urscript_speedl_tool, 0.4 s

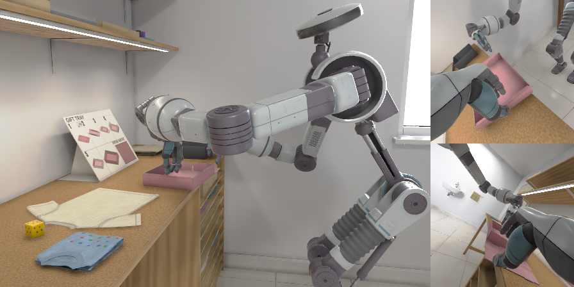R 2 367 1743, -21 77 -61, -27 -64 -72, 61, tips 22 17 153, 30 98 155, 6 99 155. L -169 350 1423, -3 100 -6, -43 -6 -90, 31, tips 22 -32 153, 30 -84 155, 6 -84 154. Base. Camera 428, 0 17 98, 100 0 0

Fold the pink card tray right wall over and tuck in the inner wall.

speedl(in_tool([-0.001, -0.006, -0.001, 0.00, 0.01, -0.02]), a=5) # right
rq_move(125) # right
set_thumb([0.000, 0.000, 0.000]) # right
set_index([0.000, 0.000, 0.000]) # right
set_middle([0.000, 0.000, 0.000]) # right
speedl(in_tool([0.007, -0.092, -0.010, 0.25, -0.02, -0.30]), a=5) # left
rq_move(220) # left
set_thumb([-0.002, -0.009, 0.000]) # left
set_index([0.000, 0.012, 0.000]) # left
set_middle([0.000, 0.012, 0.000]) # left
set_base([0.000, 0.000, 0.000])
